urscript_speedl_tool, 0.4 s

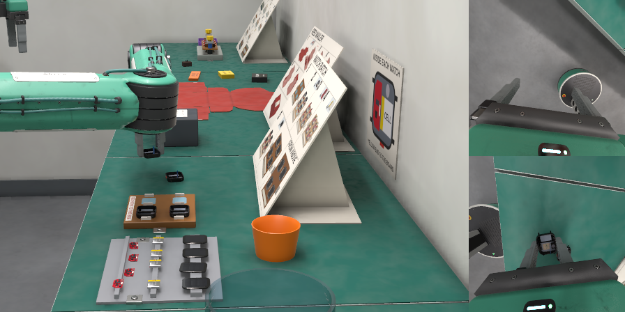R -190 482 1603, 1 100 0, 93 -1 36, 37. L -577 296 1953, 0 100 0, 47 0 -88, 110. Base. Camera 537, 0 30 96, 100 0 0

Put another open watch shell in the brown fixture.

speedl(in_tool([-0.254, -0.072, -0.006, 0.01, 0.00, 0.40]), a=5) # right
rq_move(191) # right
speedl(in_tool([0.000, 0.001, -0.001, 0.00, 0.00, 0.00]), a=5) # left
rq_move(0) # left
set_base([0.000, 0.000, 0.000])
